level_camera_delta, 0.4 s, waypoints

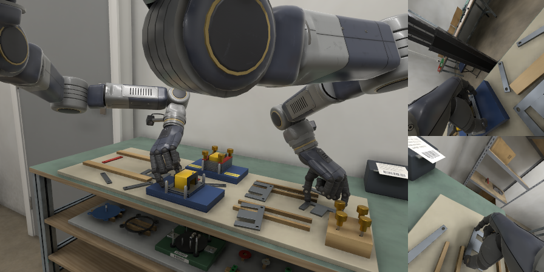R 313 299 608, 0 100 0, 75 0 -66, 42, tips 15 8 125, 15 85 126, 6 44 66, -10 40 59, -21 40 53. L -79 279 673, 30 94 -16, 47 0 88, 38, tips 15 -10 125, 15 -82 125, 6 -43 74, -10 -40 66, -22 -40 59. Base. Camera 329, 1 23 97, 100 -4 0

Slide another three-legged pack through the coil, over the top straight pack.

R500501500500500500485t501519498i501480498m500501497r499502498l500501498 L505500497500500500496t500498499i500500500m500500501r500500501l500500499 B500500500
